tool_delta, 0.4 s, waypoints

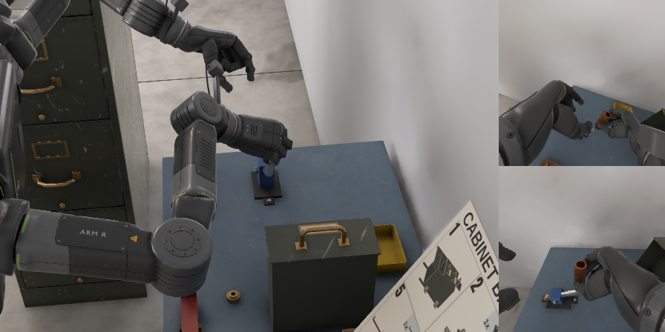R 6 998 1298, 12 80 59, 99 -2 -17, 17, tips 16 32 123, 22 64 126, 4 64 125, -12 59 122, -28 61 110. L -48 895 1366, 45 72 -53, -76 0 -65, 25, tips 15 -19 124, 15 -74 125, 7 -43 74, -10 -40 66, -22 -39 59. Base. Camera 1185, -2 63 77, 100 3 0

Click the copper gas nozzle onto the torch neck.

R486499518492500495485t507549469i497466483m501481492r500498500l500498500 L500500500500500500499t500500500i500499500m500500500r500500500l500500499 B500500500
